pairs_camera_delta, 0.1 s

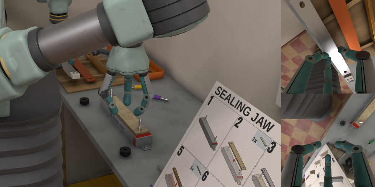R -31 28 1046, -4 89 45, 88 -18 44, 41, tips 0 -29 146, 25 14 146, -25 14 147. L -276 -103 1605, -5 90 44, 90 -15 40, 17, tips 0 37 146, 4 -4 145, -5 -4 144. Base. Camera 688, 4 -90 -44

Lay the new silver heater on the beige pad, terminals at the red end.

R: position x=+0 y=+0 z=+0 grip=-1 thumb thumb_x=+0 thumb_y=+0 thumb_z=+0 index index_x=+0 index_y=-1 index_z=+0 middle middle_x=+0 middle_y=+0 middle_z=+0 | L: position x=+0 y=-4 z=-3 grip=+18 thumb thumb_x=+0 thumb_y=-39 thumb_z=-19 index index_x=-37 index_y=+23 index_z=-44 middle middle_x=+36 middle_y=+22 middle_z=-42 | base forward=+0 left=+0 turn_left=+0.0
